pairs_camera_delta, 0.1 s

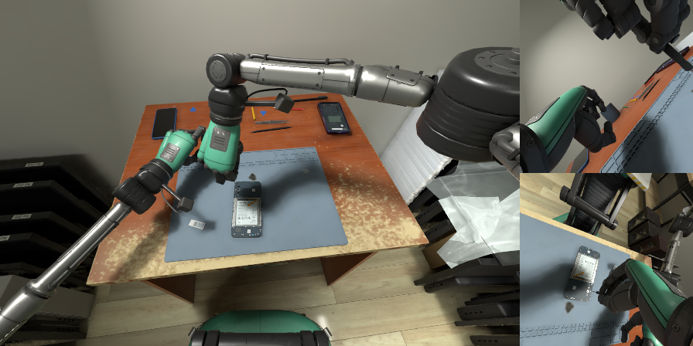R -62 -3 502, 3 36 93, -30 89 -34, 0, tips 15 34 125, 20 48 121, 5 48 120, -9 33 67, -19 34 62. L -160 -78 602, 24 -20 95, -37 89 29, 10, tips 17 -29 107, 18 -65 108, 7 -44 74, -10 -41 65, -21 -40 59. Base. Head 0 44. Camera 1258, 0 -60 -80

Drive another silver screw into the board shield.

R: position x=+1 y=+0 z=+1 rotation rx=+0.2 ry=-6.3 rz=-8.5 thumb thumb_x=-1 thumb_y=+8 thumb_z=-2 index index_x=+0 index_y=-2 index_z=-1 middle middle_x=+0 middle_y=-4 middle_z=-2 ring ring_x=+0 ring_y=-1 ring_z=+1 little little_x=+0 little_y=+0 little_z=+0 | L: position x=+0 y=+0 z=+0 rotation rx=-0.1 ry=+0.0 rz=+0.0 grip=-1 index index_x=+0 index_y=+0 index_z=+0 middle middle_x=+0 middle_y=+0 middle_z=+0 ring ring_x=+0 ring_y=+0 ring_z=+0 little little_x=+0 little_y=+0 little_z=+0 | base forward=+0 left=+0 turn_left=+0.0 | head pan=+0.1 tilt=+0.0
